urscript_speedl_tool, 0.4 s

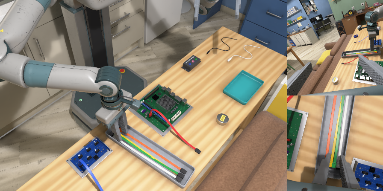R -68 791 475, 10 99 -7, -58 0 -81, 25. L 266 505 792, -17 31 -94, -94 23 24, 128. Camera 832, 1 77 64, 100 -2 0

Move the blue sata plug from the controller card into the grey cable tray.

speedl(in_tool([-0.004, 0.012, -0.034, -0.02, 0.11, 0.02]), a=5) # right
rq_move(205) # right
speedl(in_tool([0.000, 0.000, 0.000, 0.00, 0.00, 0.00]), a=5) # left
rq_move(0) # left
